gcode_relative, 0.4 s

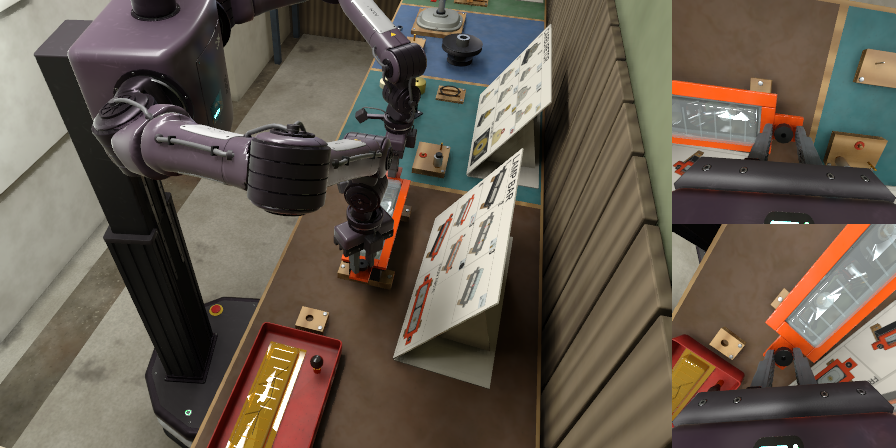R 422 -147 110, 0 0 -100, 82 57 0, 26. L 489 170 108, 0 0 -100, 16 99 0, 32. Base. Camera 416 -850 950, -5 69 -72, 100 7 0

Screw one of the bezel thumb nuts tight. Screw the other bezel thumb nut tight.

T1 G91 G1 X-0.4 Y0.6 Z-0.5 A0.0 B0.0 C0.0 S19.3
T2 G91 G1 X0.0 Y0.0 Z0.0 A0.0 B0.0 C0.0 S19.3
